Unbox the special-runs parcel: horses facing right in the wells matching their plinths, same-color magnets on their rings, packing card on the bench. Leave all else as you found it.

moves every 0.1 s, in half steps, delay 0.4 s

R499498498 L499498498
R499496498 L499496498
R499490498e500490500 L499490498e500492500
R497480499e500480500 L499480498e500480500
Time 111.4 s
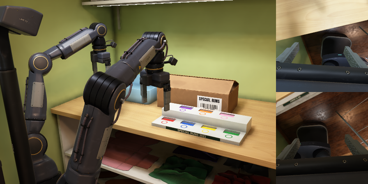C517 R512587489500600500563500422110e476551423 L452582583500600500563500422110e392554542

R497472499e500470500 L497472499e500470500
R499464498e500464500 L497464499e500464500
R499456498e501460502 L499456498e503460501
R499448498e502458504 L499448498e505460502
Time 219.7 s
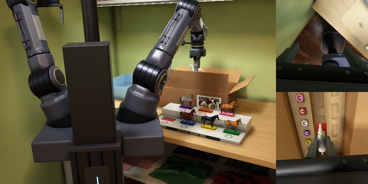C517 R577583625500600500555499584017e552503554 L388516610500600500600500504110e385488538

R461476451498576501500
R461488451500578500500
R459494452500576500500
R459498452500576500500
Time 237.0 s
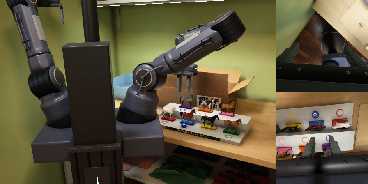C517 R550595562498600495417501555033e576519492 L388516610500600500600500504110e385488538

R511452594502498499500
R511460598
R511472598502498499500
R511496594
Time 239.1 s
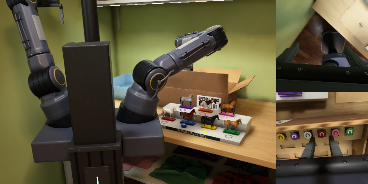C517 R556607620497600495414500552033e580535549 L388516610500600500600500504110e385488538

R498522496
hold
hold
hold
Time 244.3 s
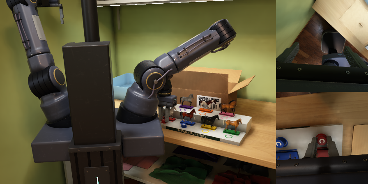C517 R526633561497600496417500556023e583528533 L388516610500600500600500504110e385488538

hold
hold
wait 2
R501478497
R502444499e474438464
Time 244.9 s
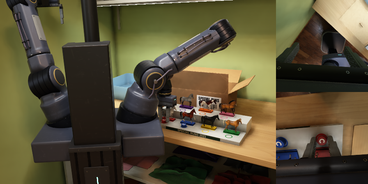C517 R526634561497600496417500556033e583528533 L388516610500600500600500504110e385488538

R508416503500502500500e456412437
R518400509e443404417
R527396513498504501500e439418410
R534400518498506501500e452448417
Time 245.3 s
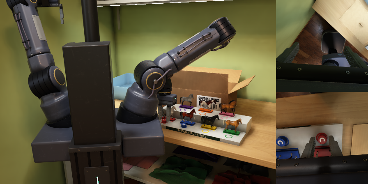C517 R526630561497600496417500556033e582526532 L388516610500600500600500504110e385488538

R544406524498506501500
R553412528499506503500
R564418532499508503500
R573424536498510501500
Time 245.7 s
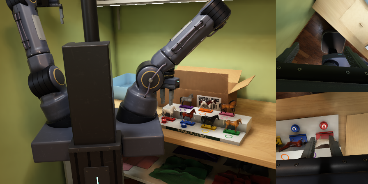C517 R531610564497600496419500558033e571507516 L388516610500600500600500504110e385488538

R575432540498510501500
R579440542498510501500
R583446542498510501500
R587452545498512501500
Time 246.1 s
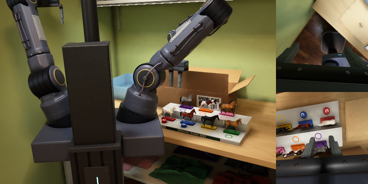C517 R543592570496600495422500562033e568506504 L388516610500600500600500504110e385488538

R590460546497512499500
R590470547497512499500
R590488547500512500500
R588510546500512500500
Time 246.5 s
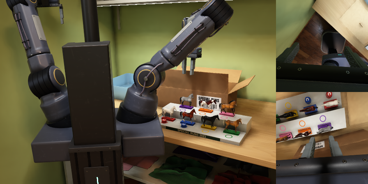C517 R560579580494600494427500568033e569507506 L388516610500600500600500504110e385488538

R575536540500510500500
R562564533500508500500
R544586524500506500500
R527598513e531558520
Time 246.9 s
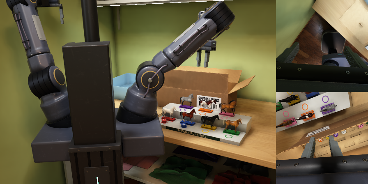C517 R579575590492600493433500574033e574511515 L388516610500600500600500504110e385488538

R514598506e526552511
R504590500e522546507
R497566499e515534508
R497528499
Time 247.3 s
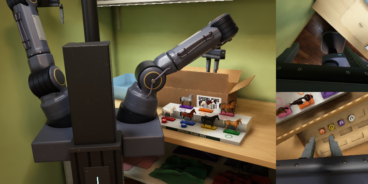C517 R591590597491599493437500578033e581522524 L389516610500600500600500504110e385488538

hold
hold
R498524496
R498550496499502498500
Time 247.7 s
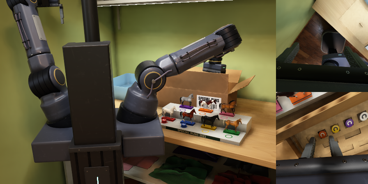C517 R593607598491599493437500578033e586532526 L389516610500600500600500504110e385488538

R497554499
R497540499502500499500
R498522496
hold
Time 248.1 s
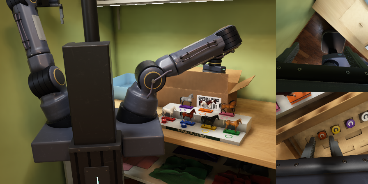C517 R593610598492599493437500578033e586533526 L388516610500600500600500504110e385488538

hold
hold
R497498499500500500488
hold
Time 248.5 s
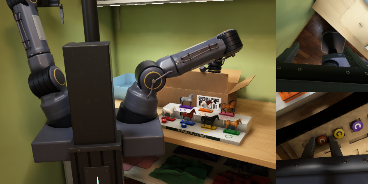C517 R592618598492599493438500578033e588537527 L389516610500600500600500504110e385488538

R499498498
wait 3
R499492498
R499468498500500500497
R496440497500502500500e492476493
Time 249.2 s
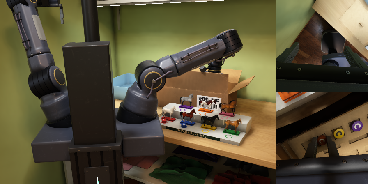C517 R592618598492599493438500578023e588537527 L388516610500600500600500504110e385488538

R495414496500506500500e485462490
R496396493500512500500e480450488
R494390489500518500500e475444486
R490394485500528500500e471444484
R486400478500542500500e467440477
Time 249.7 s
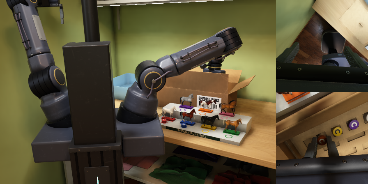C517 R592612598492599493438500578022e587534526 L389516610500600500600500504110e385488538

R482404471500558500500e460434471
R481428467500566500500e457438466
R478452466500570500500e455444465
R479472464500574500500
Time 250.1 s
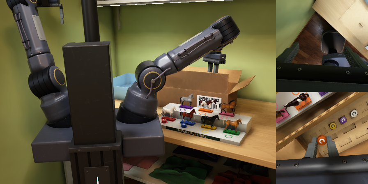C517 R591590596491599495449500586022e582523523 L388516610500600500600500504110e385488538

R479488464498574501500
R480500463499576503500
R481508465501576502500
R480516463500574500500e431450489
